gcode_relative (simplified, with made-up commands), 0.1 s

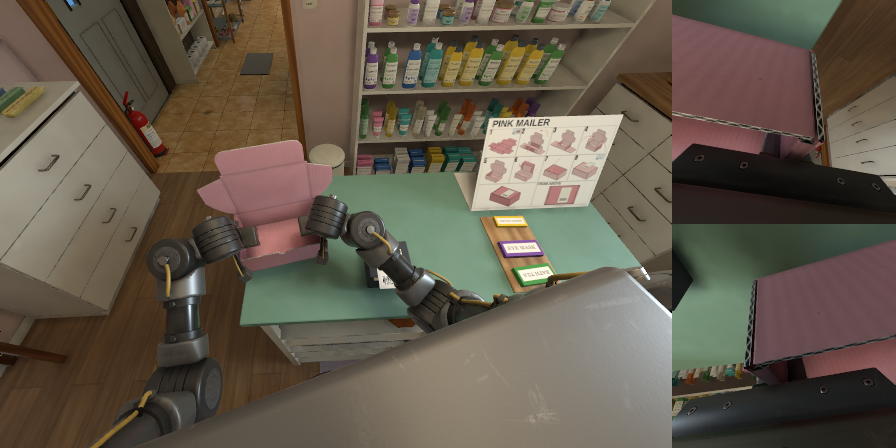R 535 -116 129, 53 -4 -85, 8 100 0, 9. L 554 93 128, 53 -4 -85, 8 100 0, 9. Base. Camera 119 -23 726, 55 -19 -81, -32 -95 0

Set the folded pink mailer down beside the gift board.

T1 G91 G1 X0.0 Y0.0 Z0.0 A0.0 B0.0 C0.0 S6.6
T2 G91 G1 X0.3 Y0.1 Z-0.2 A0.0 B0.0 C0.0 S4.3
